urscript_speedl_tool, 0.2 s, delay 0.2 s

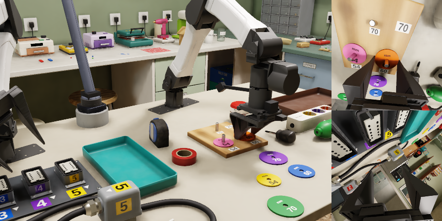R -273 312 624, 76 54 -37, 62 -43 65, 75. L 217 396 913, 0 100 -1, 84 1 54, 59. Camera 422, 0 34 94, 100 0 0

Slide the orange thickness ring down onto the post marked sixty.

speedl(in_tool([0.000, 0.000, 0.000, 0.00, 0.00, 0.00]), a=5) # right
rq_move(0) # right
speedl(in_tool([0.001, -0.002, 0.000, 0.00, 0.00, 0.00]), a=5) # left
rq_move(1) # left
